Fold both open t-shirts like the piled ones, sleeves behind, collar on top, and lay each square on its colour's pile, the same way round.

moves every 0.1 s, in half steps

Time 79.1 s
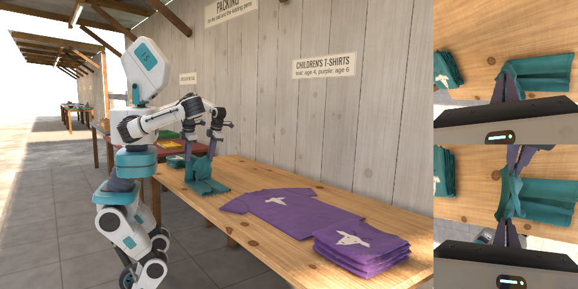C510 R458591644492596527542528414005e474515552 L489591659481596521540527413005e461512706

R498498512500496500500 L495500518 B500500494
R496500509500496500500 L497500514500496500500
R496500509 L498500512 B500500499
R499500508500498500500 L498500510500498500500 B500500498
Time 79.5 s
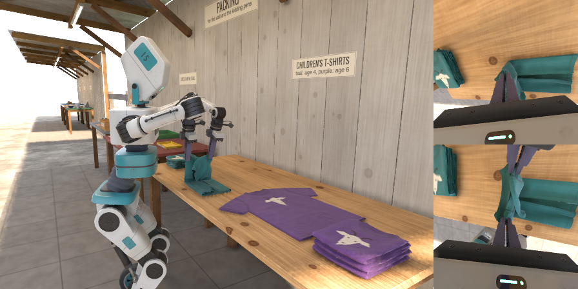C510 R458591646492596527544528414005e474515554 L488591661480596521542528413005e461512708

R500500504500498500500 L497500507 B500500497
R499500504 L498500506500498500500 B500500495
R499500504500498500500 L498500506 B500500494
R499500504 L497500507500498500500 B500500492
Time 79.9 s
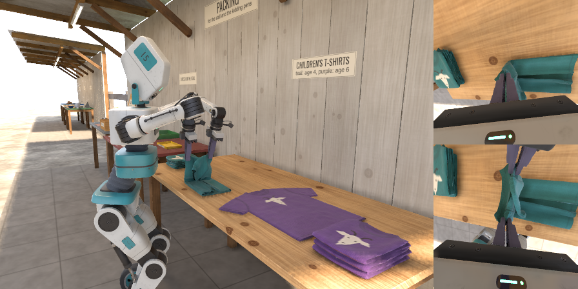C510 R458591646492596527544528414005e473515554 L488591661480596521542527413005e462512709

R498500506500498500500 L498500510 B500500491
R497500507500496500500 L498500510502496501500 B500500490
R498500510500496500500 L498500512 B500500489
R498500510500496500500 L496500516500496500500 B500500487
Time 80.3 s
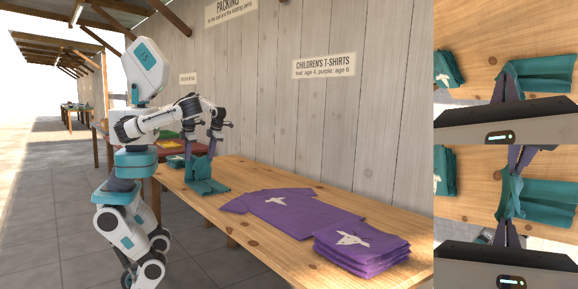C510 R458591645492596527543528414005e471515553 L489591660480596522541528413005e463512708

R498500510500496500500 L494500517500496500500 B500500486
R496500511502496501500 L494500517500496500500 B500500486
R495500513502494501500 L495500519500494500500 B500500485
R496500516500494500500 L494500521500494500500 B500500484
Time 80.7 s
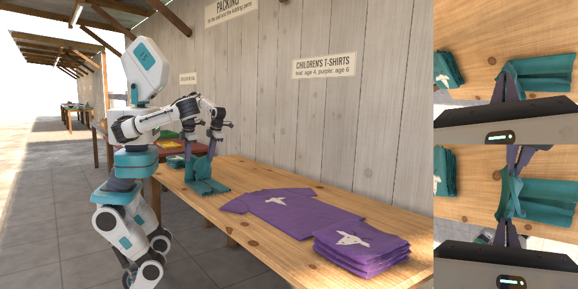C510 R458591644492596528542528414005e468516552 L489591659481596521540528413005e466511709

R498500516500494500500 L494500521500494500500 B500500484
R496500516500494500500 L494498521500494500500 B500500483
R496500516500494500500 L493498523500494500500 B500500483
R496500516500494500500 L493500523502494501500 B500500483
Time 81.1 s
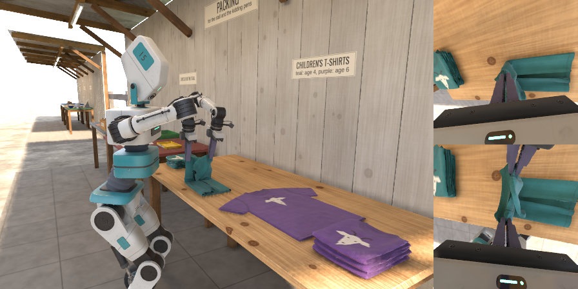C510 R458591644493596527542528414005e466516551 L489591659481596521540527413005e468511710

R495500518500494500500 L493500525502494501500 B500500483
R495500518500492500500 L493500525500492500500 B500500483
R495500518500492500500 L493500525500492500500 B500500483
R495500518502494501500 L493500525500494500500 B500500484
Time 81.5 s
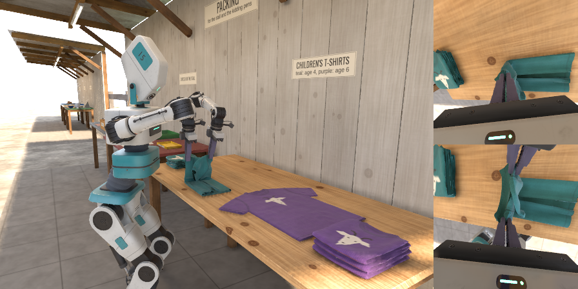C510 R458591644493596527542527414005e462517551 L489591659481596521540528413005e471511711

R495500518502494501500 L493500523502494501500 B500500484
R498498516500494500500 L495500524502494501500 B500500485
R496500516500494500500 L493500523500494500500 B500500486
R496500516500494500500 L493500523500494500500 B500500486
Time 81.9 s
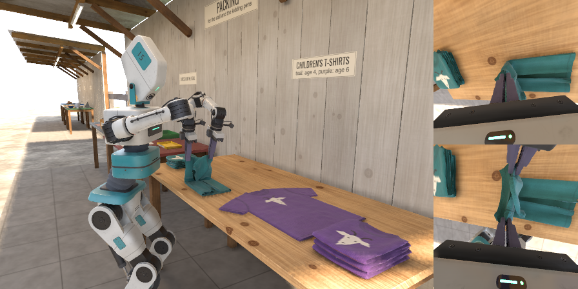C510 R458591644493596527542528414005e460517551 L489591659481596521540528413005e473511712

R497500514500494500500 L494500521500494500500 B500500487
R497500514500494500500 L495500519500494500500 B500500488
R497500514500494500500 L495500519 B500500490
R498500512 L495500518502496501500 B500500491
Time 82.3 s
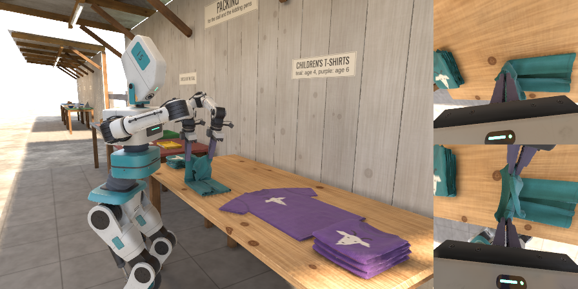C510 R458591645492596527543528414005e458518552 L488591660481596521540527413005e474511714

R498500510500496500500 L496500516502496501500 B500500492
R499500508 L496500511500496500500 B500500494
R497500507502496501500 L496500511 B500500495
R497500507 L498500510500498500500 B500500496
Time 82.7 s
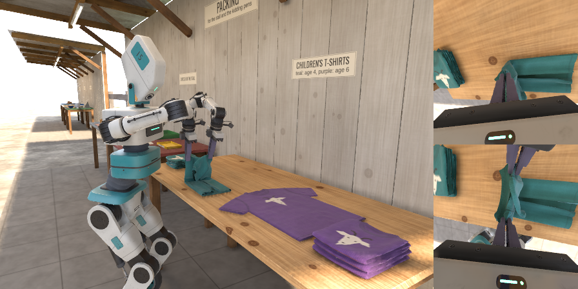C510 R458591645492596527544528414005e457518552 L488591660480596521541528413005e475511715

R498500506 L500500506500498500500
R500500504499498502500 L498500506500498500500
R500498504 L498500506
L499500504
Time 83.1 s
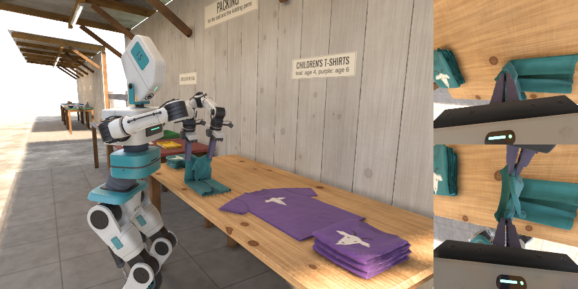C510 R458591646491596527544528415005e457519553 L488591662480596521542528414005e474512716

hold
hold
hold
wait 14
R503502493502500501500 L503500493502500501500
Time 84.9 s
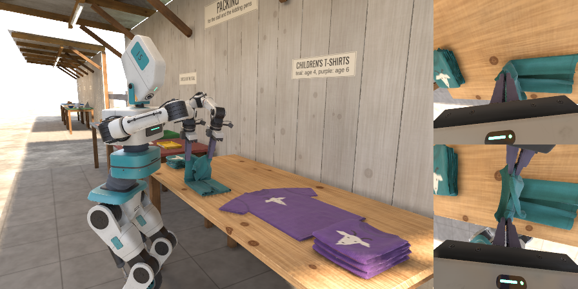C510 R458591646491596527544528415005e457519553 L488591661480596521542528414005e474512716

R508502486504500501500 L508502486
R510504478506500502500 L512504479504500501500
R513506473506500502500 L515506472506500500500
R517510466507500503500 L517508466506500500500
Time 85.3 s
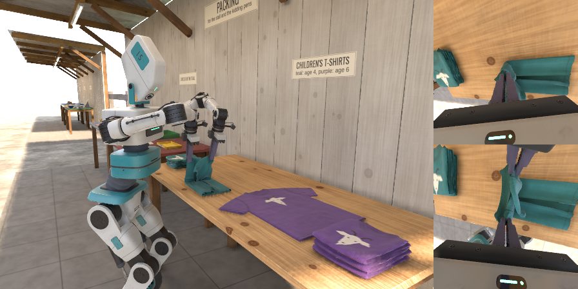C510 R461592641490594531544532416005e456521547 L491593656479595525542531415005e477512709

R519514462509500504500 L521512461506502502500
R520516458509500504500 L522514459507502503500
R520518458511500504500 L520516458507500503500
R520520458511500504500 L520518458507500503500
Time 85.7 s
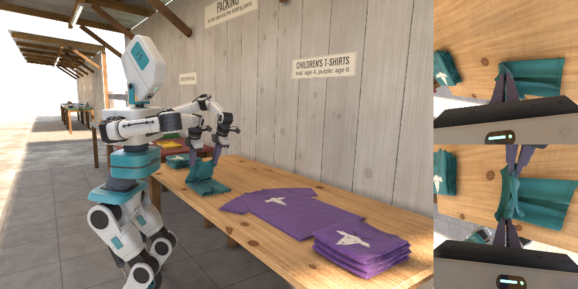C510 R465596632487591539543541419005e453528535 L495596647476593530540537416005e482515695

R520522458511500506500 L522520459507500503500
R520524458511500506500 L522526459507500503500
R520528458511500506500 L522530459507500503500
R521532461511500506500 L521534461507502503500
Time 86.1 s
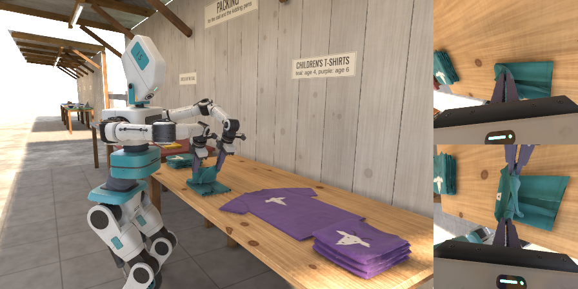C510 R470602623483587547540549423005e449537525 L500602638473590535539543419005e484521680

R521536463511500506500 L521536463507502503500
R518536464511500506500 L520536465507500503500
R516536463511500506500 L517536466507500503500
R515534467511498506500 L517534468506500502500
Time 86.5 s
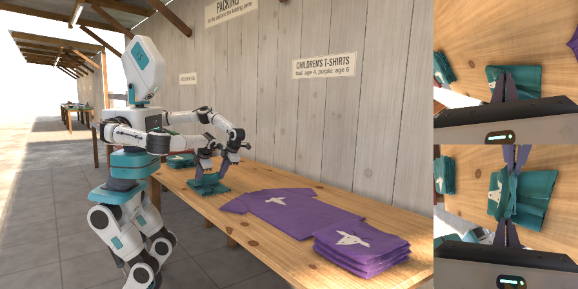C510 R474610614479582554538558428005e444546519 L504610630470587540537549421005e483531664

R513532473511498506500 L514532473506500502500
R510528478509500505500 L512530479506502502500
R509524482506500502500 L509526482506502500500
R507518488504500501500 L508518486504500500500
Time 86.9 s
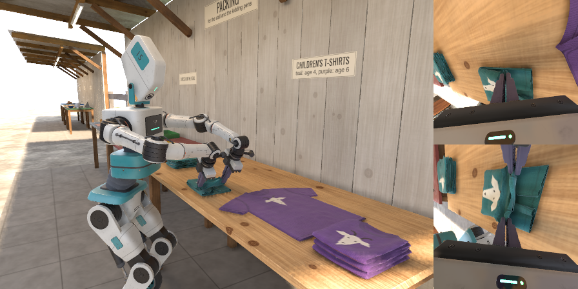C510 R476616610476577559537563432005e442552517 L506616625469584544536553423005e479541651

R504514491503500503500 L505514491
R502508494 L503508497502500501500
L503502499
hold
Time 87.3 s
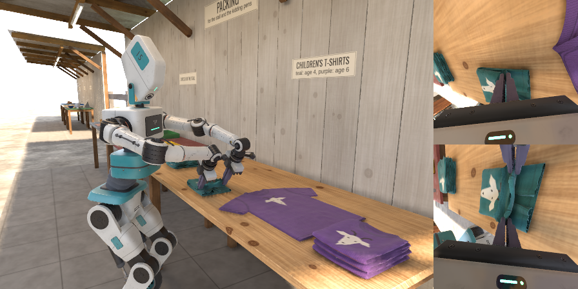C510 R477617609475576559536564432005e441554517 L507617624469584545536554424005e476546645

L500500500
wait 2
R500500500502500501517 L500500500500500500517
hold
R498500499500500500500
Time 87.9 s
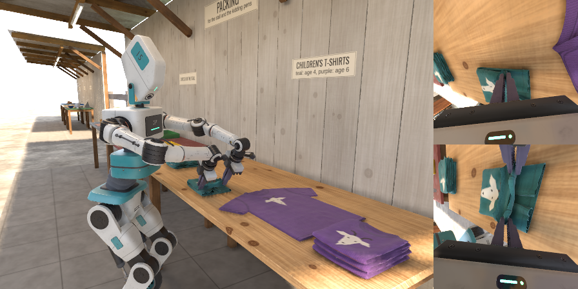C510 R477617609475576560536565433019e441554516 L507617624469584545536554424015e476546646

hold
hold
hold
L500500500
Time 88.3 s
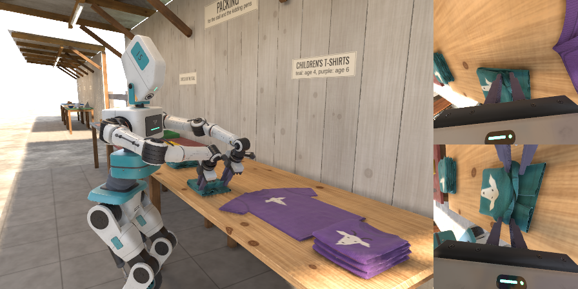C510 R477617609475576560536565433022e441554516 L507617624469584545536554424022e476546645

hold
R502500501498500499500 L500500500498500499500
R503500499495500496500 L501500498496500499500
R501502496491500495500 L503502497493500495500
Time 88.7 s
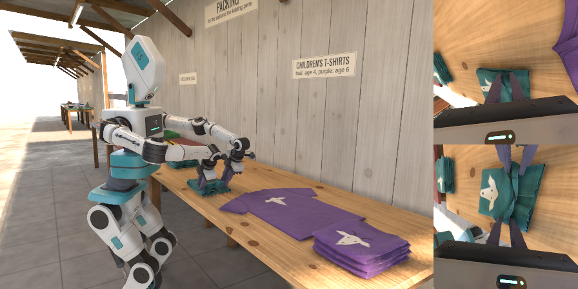C510 R477617609476578558537562431022e441553516 L507617624470585543536552423022e477544647

R503502493488502493500 L503504493489500494500
R503502493485502490500 L505502491486500492500
R506502489481500488500 L506502489484500492500
R507502488477500487500 L507504488482498491500
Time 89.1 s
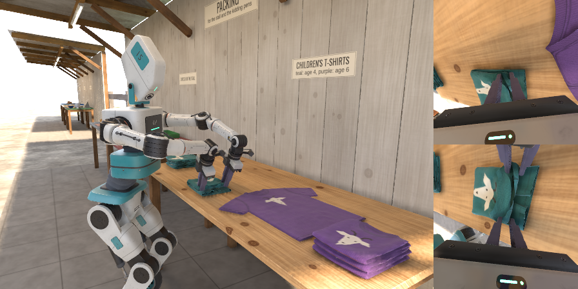C510 R478618606483587547541549423022e442548517 L508618622475591534539541418022e481538656

R508504486477502487500 L508504484482498491500
R509504482476502489500 L509504482480500490500
R510506478478500490500e514468514 L510504478480500490500
R510506478480500490500 L510504478484498492500
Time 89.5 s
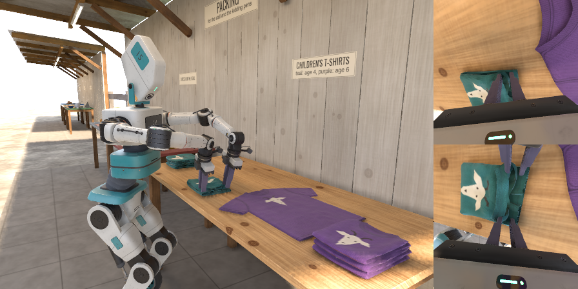C510 R480619602492595531544532416022e445541519 L510619618482596520542526413022e484534664

R511506476480502490500 L511504476484498492500
R511504476482500491500 L512504475483500494500
R510504478483500494500 L513504477485500494500
R511502476483500494500 L511502476486500492500
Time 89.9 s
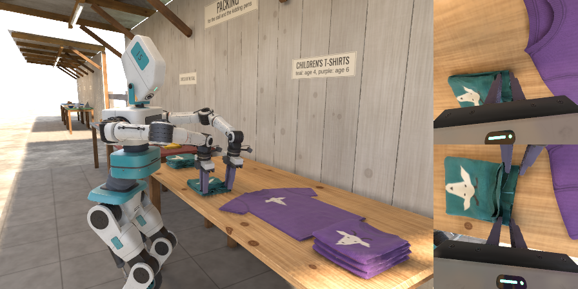C510 R483620597498598518545517412022e446537522 L513620612487599509544514411022e484533668

R512500475484500492500 L510500478486498492500
R511498476485502490500 L512498479486498492500
R512496481484502492500 L510496478486500492500
R508494484488500493500 L509494482489500494500
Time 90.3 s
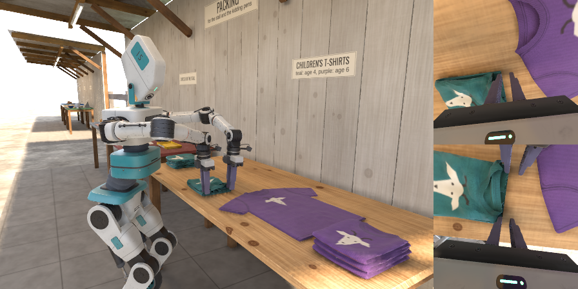C510 R485619592505600506545503411022e448533524 L515619607493600498545502411022e485532672

R505492491493500495500 L505492491494500498500
R501488498496500499500 L501486498496500499500
R499478504 L498478506
R495470509 L496470509500500500500
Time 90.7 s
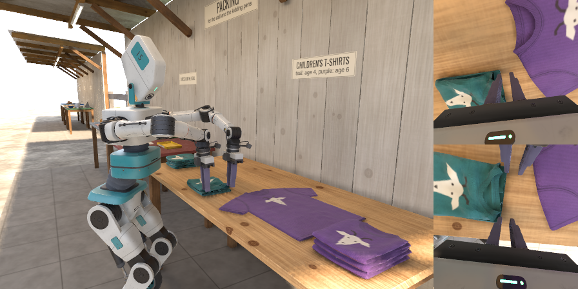C510 R485615592506600504545500411022e448531524 L516615608494600496545499411022e485530674

R494470511 L494468511
R496472511 L494472511e498476510
R496476511 L496478509
R495484509 L495484507
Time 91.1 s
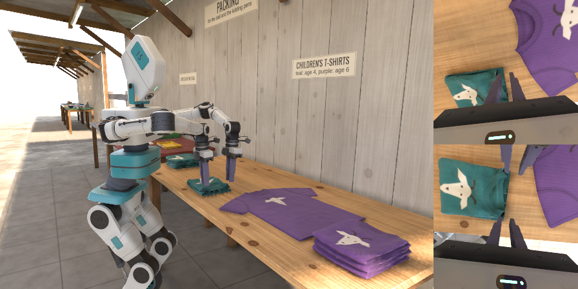C510 R484610595506600504545500411022e448527525 L514610610494600496545499411022e485526677

R497492503 L497492503
L499498502
hold
hold
R497500507500500500530 L495500507500500500530
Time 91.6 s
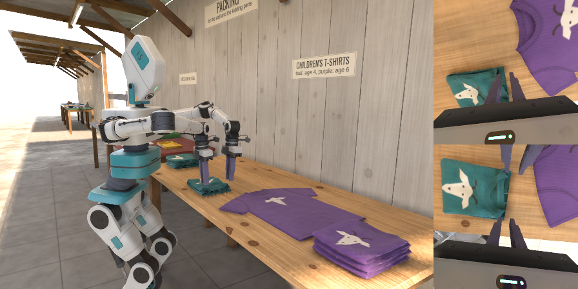C510 R484609595506600504545501411022e448527526 L514609610494600496545499411022e485525678

R494500517 L490500515
R487502527 L486502527499500502500
R483502532501500498500 L483502532
R483504532 L483502532
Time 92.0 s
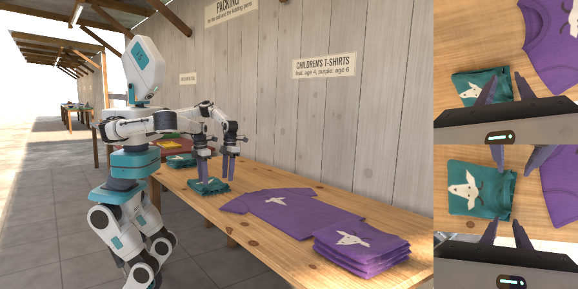C510 R481609600507600504545500411051e450527529 L511609615493600496545499411052e485524684

R484504530 L482504530501500503500
R487506527 L484508526
R489508524 L485508522
R491512518 L489512517
